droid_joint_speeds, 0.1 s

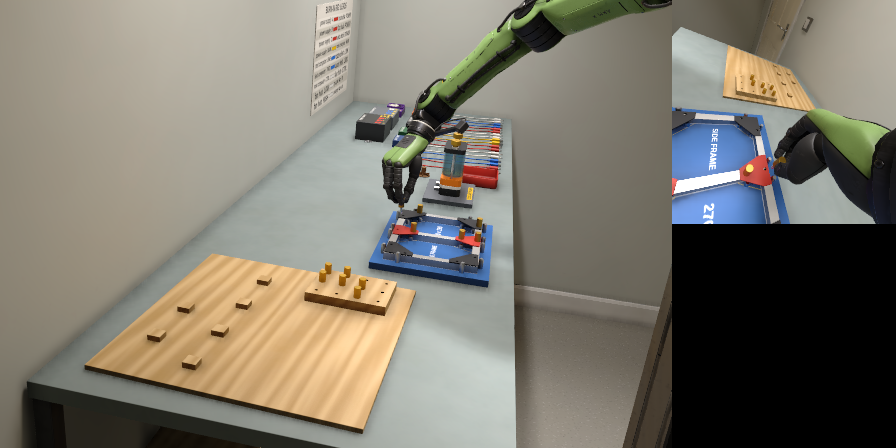R joints -50 63 44 46 71, 119 -651 105, 5 9 -99, 99 -11 4, 5, tips 15 36 124, 24 56 125, 7 56 125, -10 43 56. Torso joints 923. Base. Camera 1280 227 592, -69 -63 -36, -70 72 7

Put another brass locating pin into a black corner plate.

[-0.15, -0.21, -0.39, 0.58, -0.48, 1.00, 0.000, 0.000, 0.000, 0.000, 0.000, 0.000, 0.000, 0.000, 0.000, 0.000, 0.000, 0.000, 0.000, 0.000, 0.000, 0.00]
